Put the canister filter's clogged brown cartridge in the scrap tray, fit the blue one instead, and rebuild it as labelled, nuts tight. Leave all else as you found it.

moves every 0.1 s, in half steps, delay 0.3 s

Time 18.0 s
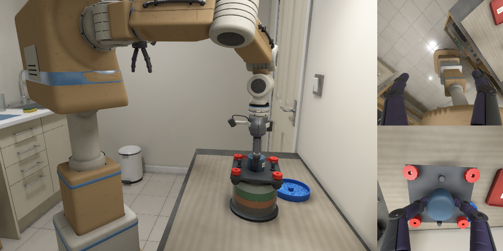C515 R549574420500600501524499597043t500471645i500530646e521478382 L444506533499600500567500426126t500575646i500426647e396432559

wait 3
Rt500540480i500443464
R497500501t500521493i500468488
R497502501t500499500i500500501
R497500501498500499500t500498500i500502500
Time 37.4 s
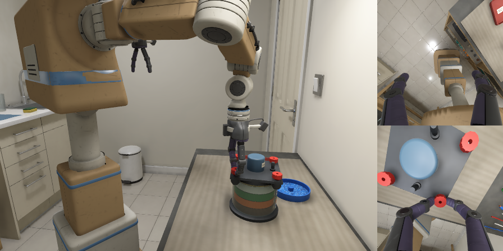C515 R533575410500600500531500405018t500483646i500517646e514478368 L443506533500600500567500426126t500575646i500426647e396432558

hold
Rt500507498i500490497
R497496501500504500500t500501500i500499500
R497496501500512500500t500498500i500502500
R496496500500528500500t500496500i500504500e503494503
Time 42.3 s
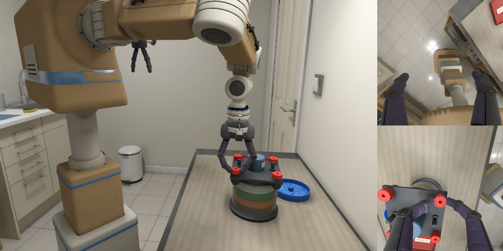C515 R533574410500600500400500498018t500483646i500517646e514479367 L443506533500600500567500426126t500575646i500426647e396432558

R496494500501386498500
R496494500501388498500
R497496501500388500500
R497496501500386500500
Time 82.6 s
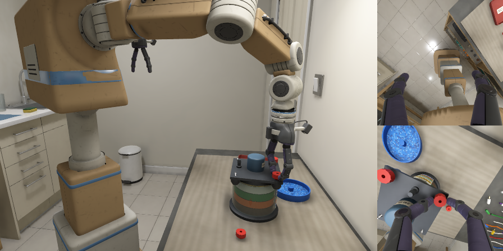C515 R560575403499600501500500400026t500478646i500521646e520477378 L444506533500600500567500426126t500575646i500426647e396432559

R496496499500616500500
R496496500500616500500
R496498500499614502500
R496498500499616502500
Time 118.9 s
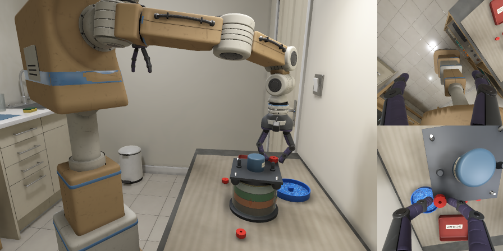C515 R567575430500600500418500557030t500477646i500523647e525485403 L444506533500600500567500426126t500575646i500426647e396432558

R494496498502606501500e502500505
R496496500502606501500
R496496500500608500500e502502511
R494498500500608500500
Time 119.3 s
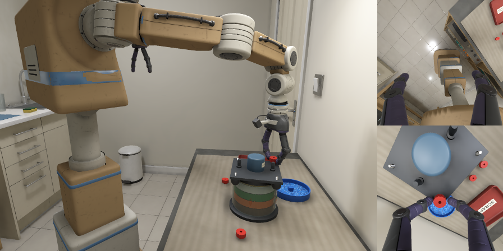C515 R567575430500600500483500599030t500477646i500523647e525485403 L444506533500600500567500426126t500575646i500426647e396432558

R496496500500606500500e499500508
R494496498500604500500
R496496499500604500500t500505500i500494500e502498511
R494496498500588500500
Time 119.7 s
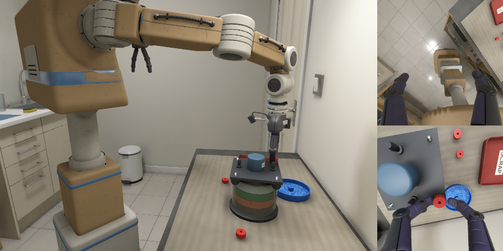C515 R567575430500600500558500581030t500477646i500523647e525486403 L444506533500600500567500426126t500575646i500426647e396432558

R496494500500566500500t500505500i500494500
R496496500500538500500t500501500i500498499e500498511
R496496500500510500500t500504498i500492497
R496496500500490500500t500509496i500485494
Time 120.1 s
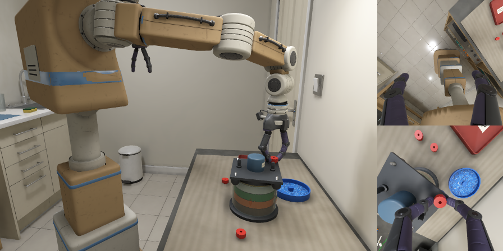C515 R567575430500600500596500529022t500481646i500519647e525486403 L444506533500600500567500426126t500575646i500426647e396432558

R494496500500472500500t500513495i500480492
R494496500501438498500
R494494498501406498500
R496494499500390500500
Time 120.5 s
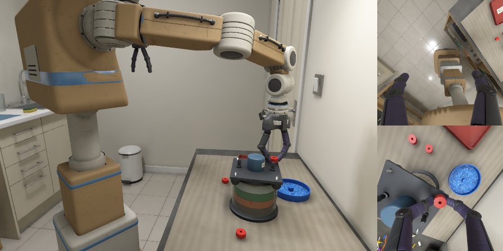C515 R567575430500600500594500533019t500482645i500517646e526485403 L444506533500600500567500426126t500575646i500426647e396433558

R496496500500388500500
R496494500500390500500
R496494499500388500500
R496494499501390498500
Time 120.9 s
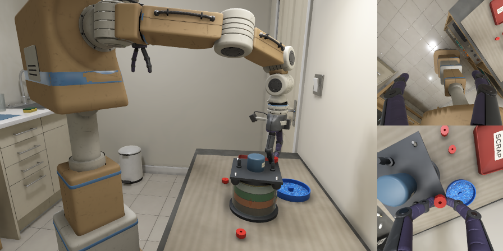C515 R567575430500600500547500589018t500482645i500517646e526483403 L443506533500600500567500426126t500575646i500426647e396433558

R496494500501388498500
R496494500498390499500
R496494500498388499500
R496494500501388498500
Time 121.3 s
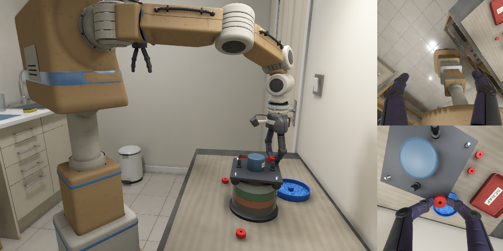C515 R567575430500600501467499594018t500482645i500517646e526480403 L444506533500600500567500426126t500575646i500426647e396433558

R496494500501386498500
R496494500500388500500e500502513
R496494500500390500500
R496494500500390500500e500506511
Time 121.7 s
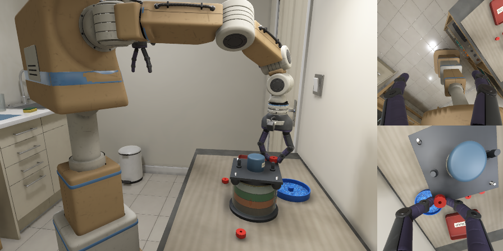C515 R567575430500600500407500538018t500482645i500517646e526478404 L444506533500600500567500426126t500575646i500426647e396433558

R496494500501390498500
R496494500501390498500e500500506
R496494500500386500500
R496494500500388500500e500502513
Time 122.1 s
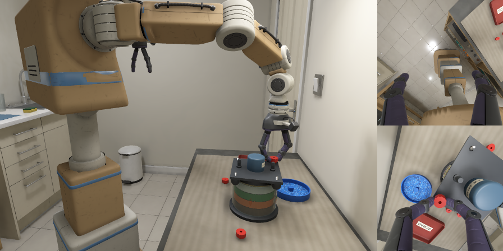C515 R567575430499600500409499459018t500482645i500517646e526478405 L444506533500600500567500426126t500575646i500426647e396433558

R494494500501390498500e501504503
R494494500501390498500e500510500
R494494500500394500500
R494494500500434500500
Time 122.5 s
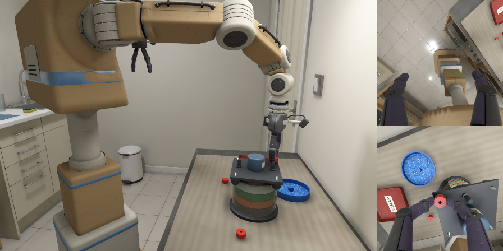C515 R567575430499600500469500405018t500482645i500517646e526478405 L444506533500600500567500426126t500575646i500426647e396432559

hold
hold
R494494498500500500500
hold
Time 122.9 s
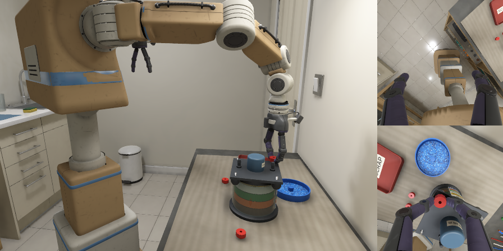C515 R567575430500600500519500402018t500482645i500517646e526478405 L444506533500600500567500426126t500575646i500426647e396433559

hold
Rt500509497i500486495
R494494500500506500500t500503499i500495499
R494494500500516500500t500499500i500501500
R496496499500530500500t500497500i500503500
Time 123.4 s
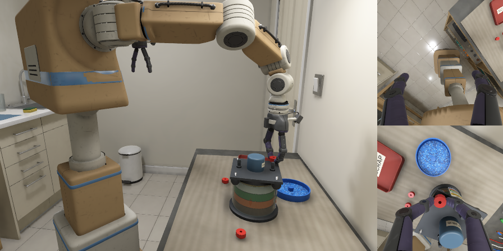C515 R567575430499600500520500402019t500482646i500517646e526478405 L444506533500600500567500426126t500575646i500426647e396433559

R496496499500560500500t500496500i500503500
R496496500500590500500
R496498499500604500500t500499500i500502500
R496498499500608500500
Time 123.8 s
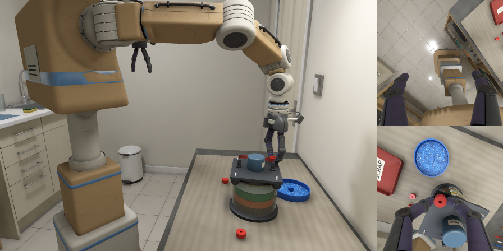C515 R567575430499600500503500400024t500479646i500519647e526479405 L443506533500600500567500426126t500575646i500426647e396433558

R494498500500608500500
R494496500500606500500t500499500i500501500
R496496500500608500500
R496496499499606502500
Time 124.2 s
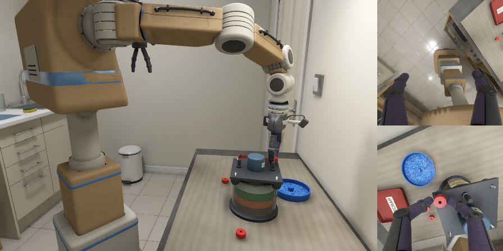C515 R567575430500600500433500425028t500478646i500522647e526482403 L444506533500600500567500426126t500575646i500426647e396433558

R494496498499606502500
R494496500500604500500
R496496500500608500500e498502506
R496496500500606500500
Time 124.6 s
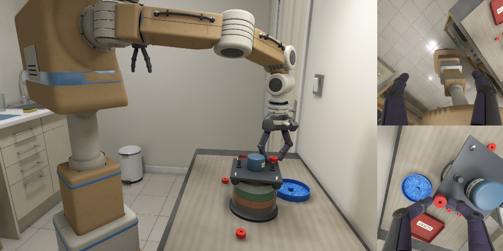C515 R567575430499600500400499495029t500477646i500522647e526485403 L443506533500600500567500426126t500575646i500426647e396433558

R496496500500606500500e503500510
R494498498500606500500
R496496500500606500500e501500509
R494496500499606502500
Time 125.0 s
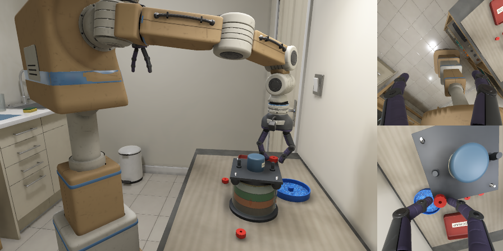C515 R567575430500600501427500569029t500477646i500522647e525485403 L444506533500600500567500426126t500575646i500426647e396433558

R496494500500606500500e502502511
R496496499500606500500e501498509
R496496500500606500500
R496496500500606500500e497502508
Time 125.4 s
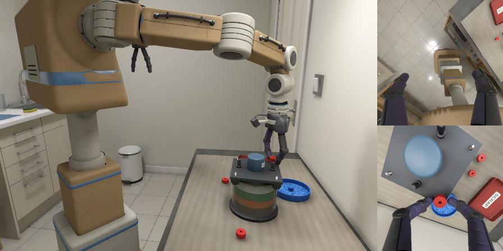C515 R567575430500600500498500600029t500477646i500522647e525486403 L444506533500600500567500426126t500575646i500426647e396432558

R494496500500608500500
R494496500500602500500t500505500i500494500e498500506
R494496498500588500500
R496494499500566500500i500494500e499496508
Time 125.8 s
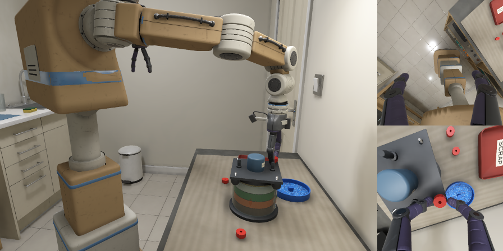C515 R567575430500600500570500572029t500477646i500522647e525486403 L444506533500600500567500426126t500575646i500426647e396433558

R496496500500538500500t500501500i500497499
R496496500501510498500t500505498i500491496
R494496500501490498500t500510496i500484493
R494496498500472500500t500513495i500481492
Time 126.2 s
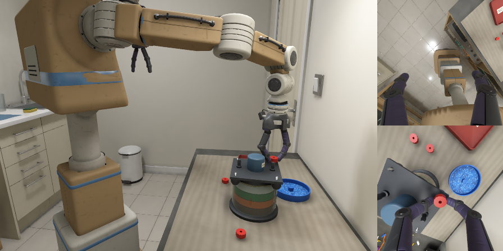C515 R567575430500600500598500521022t500480646i500519647e526485403 L444506533500600500567500426126t500575646i500426647e396433558

R496496499500438500500
R496494500500406500500i500481492
R494494498500396500500
R494496498500390500500
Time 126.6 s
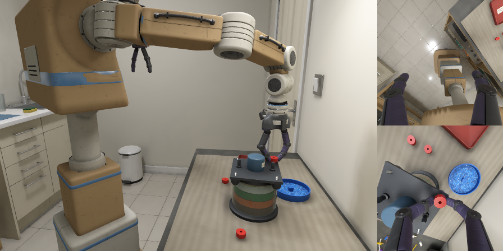C515 R567575430500600500594500535019t500482645i500517646e526484403 L444506533500600500567500426126t500575646i500426647e396433558

R494494498501388498500
R494494498501392498500
R496494499498390499500
R496494500498392499500e501486520
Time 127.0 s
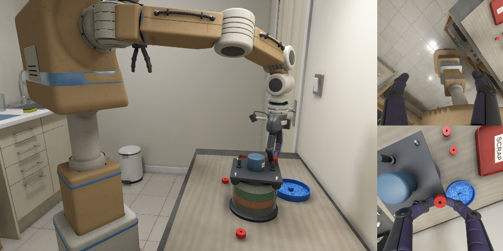C515 R567575430500600500542500591018t500482645i500517646e526482402 L444506533500600500567500426126t500575646i500426647e396433558

R496494499500392500500
R496494499500392500500
R496494499501390498500
R496494499501390498500e502500507
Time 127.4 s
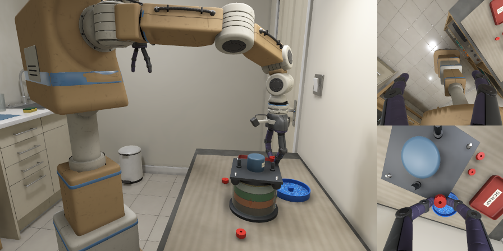C515 R567575430500600500464500593018t500482645i500517646e526479404 L444506533500600500567500426126t500575646i500426647e396432558

R496494499501392498500
R496494499498388499500e500504513
R496494500498392499500
R496494500500390500500e500504513
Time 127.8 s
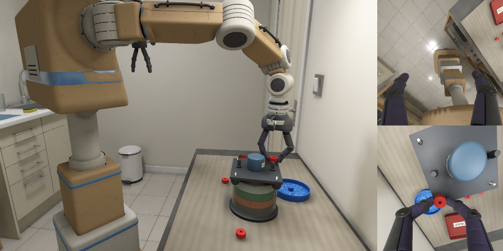C515 R567575430499600501407499537018t500482645i500517646e526478404 L444506533500600500567500426126t500575646i500426647e396433558

R496494500501390498500
R496496500501392498500e500504506
R496494500500390500500
R496494499500390500500e501506509
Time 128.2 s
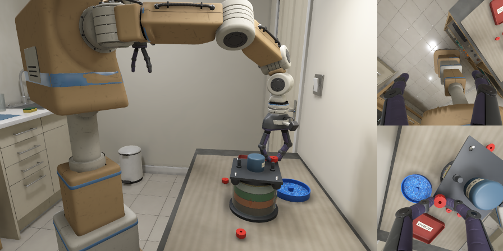C515 R567575430499600500409499458019t500482645i500517646e526478405 L444506533500600500567500426126t500575646i500426647e396432558

R496492500501390498500
R494490500501398498500e501496503
R494492498500434500500e500502506
R496496499e500504511
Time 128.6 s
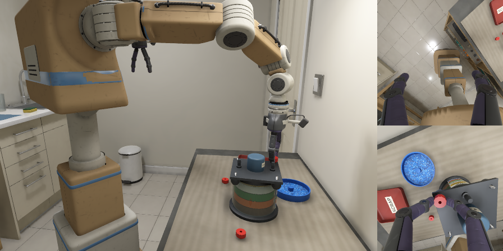C515 R567575430500600500468500405018t500482645i500517646e526478405 L444506533500600500567500426126t500575646i500426647e396433558

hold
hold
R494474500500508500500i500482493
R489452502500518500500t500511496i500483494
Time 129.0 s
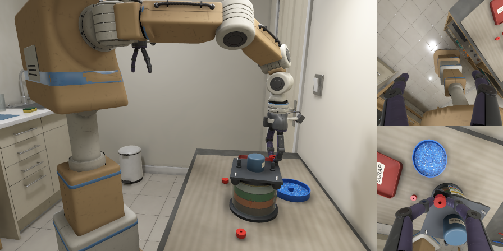C515 R567574430500600500507500400018t500482645i500517646e526477405 L444506533500600500567500426126t500575646i500426647e396432558

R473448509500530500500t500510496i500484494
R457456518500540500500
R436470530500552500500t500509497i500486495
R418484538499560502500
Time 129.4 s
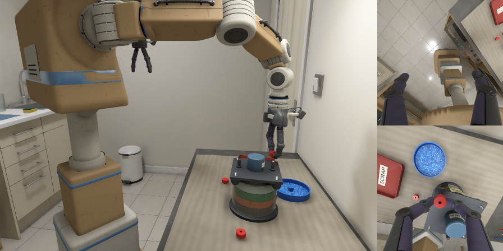C515 R566568431500600500497500400018t500482645i500517646e526473401 L444506533500600500567500426126t500575646i500426647e396432559

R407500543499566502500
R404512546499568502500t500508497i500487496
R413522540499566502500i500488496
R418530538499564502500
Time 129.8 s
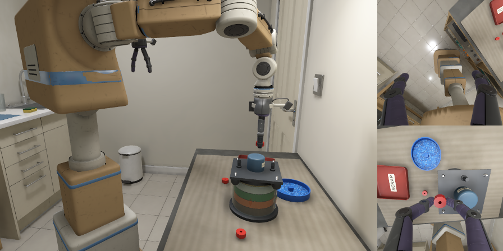C515 R552563438500600500459500409019t500482646i500517646e525473396 L443506533500600500567500426126t500575646i500426647e396432559

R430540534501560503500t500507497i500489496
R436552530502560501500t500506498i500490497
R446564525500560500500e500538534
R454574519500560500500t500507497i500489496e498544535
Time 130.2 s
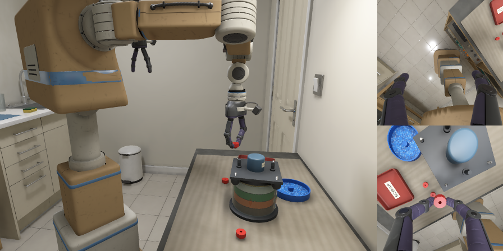C515 R534569446500600499422500438019t500482646i500517647e526479400 L443506533500600500567500426126t500575646i500426647e396432558

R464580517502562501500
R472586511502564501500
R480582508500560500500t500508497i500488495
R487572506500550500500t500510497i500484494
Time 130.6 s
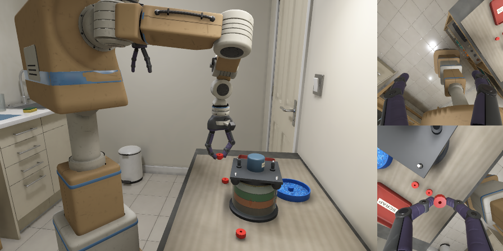C515 R524585451500600499403500478019t500482645i500517647e525488407 L444506533500600500567500426126t500575646i500426647e396432558

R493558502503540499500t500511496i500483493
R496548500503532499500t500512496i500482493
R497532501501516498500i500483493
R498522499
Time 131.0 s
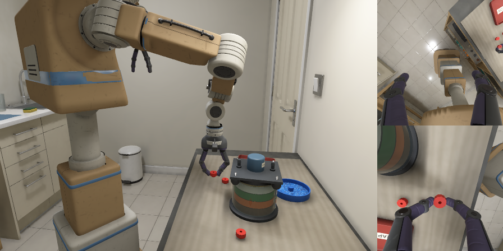C515 R521602453499600500402499519019t500482645i500517646e522500411 L444506533500600500567500426126t500575646i500426647e396432558

R496510499500500500500t500511496i500484494
Rt500510496i500485494
Rt500509497i500486495
R497496501501500498500
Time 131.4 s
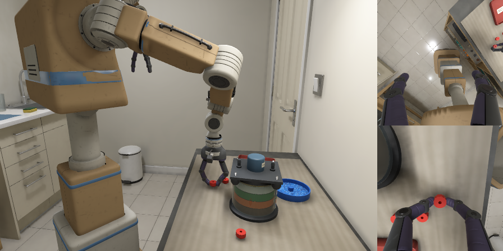C515 R521610453499600500405500530018t500482645i500517646e521504412 L444506533500600500567500426126t500575646i500426647e396432558

hold
R498496499i500487495
Rt500507498i500490497
Rt500502499i500497499
R497496501t500499500i500501500
